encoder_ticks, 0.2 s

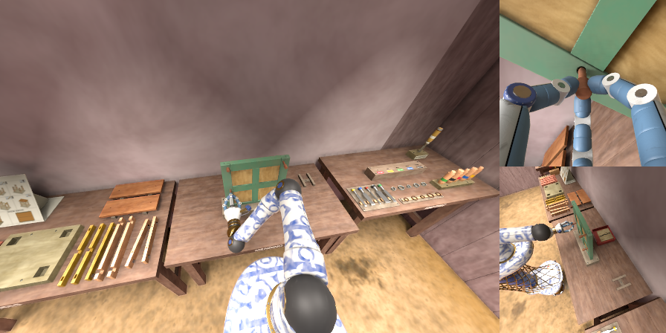R joints 17 90 39 119 -14 -108 135, 578 138 212, 100 -1 1, 1 -1 -100, 10, tips 0 -13 145, 12 7 146, -10 6 145. Torso joints 593. Base. Head -10 43. Camera 22 136 942, 72 -13 -68, -18 -98 0
2245,3074,2494,3399,1887,821,3582,10,0,-13,145,12,7,146,-10,6,145,593,0,0,2048,1932,2537

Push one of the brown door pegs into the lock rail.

2251,3066,2503,3401,1899,839,3581,25,0,13,128,-21,-13,117,21,-12,118,593,0,0,2048,1932,2537
